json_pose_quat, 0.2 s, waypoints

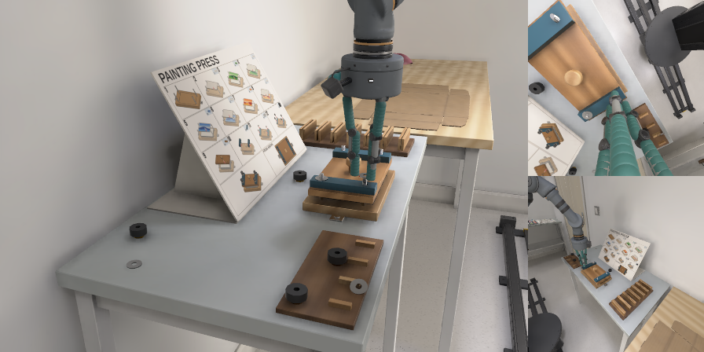R 523 -118 89, 0 0 -100, -99 -16 0, 22. Base. Camera 386 721 416, 34 -86 -37, -93 -36 -2
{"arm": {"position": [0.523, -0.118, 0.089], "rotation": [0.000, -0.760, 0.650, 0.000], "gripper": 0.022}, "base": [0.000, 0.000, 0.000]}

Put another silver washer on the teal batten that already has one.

{"arm": {"position": [0.524, -0.119, 0.084], "gripper": 0.016}}
